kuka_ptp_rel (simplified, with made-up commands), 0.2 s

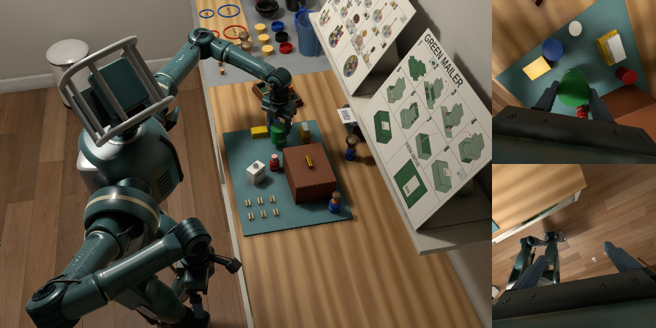R joints 35 113 -11 129 -59 97 -148, 259 -372 1119, 0 0 -100, 0 -100 0, 110. L joints 99 69 -105 103 -88 83 -89, 437 365 943, 0 0 -100, 85 -53 0, 56. Torso joints 398. Base. Camera 430 -1031 2242, -6 68 -73, 100 4 -4

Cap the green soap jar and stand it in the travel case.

R: PTP_REL {A1 -0.31, A2 -0.04, A3 0.35, A4 0.01, A5 0.02, A6 0.01, A7 0.14}
L: PTP_REL {A1 3.30, A2 2.06, A3 2.62, A4 -1.84, A5 2.08, A6 5.63, A7 0.80}
L: GRIP(46.1)
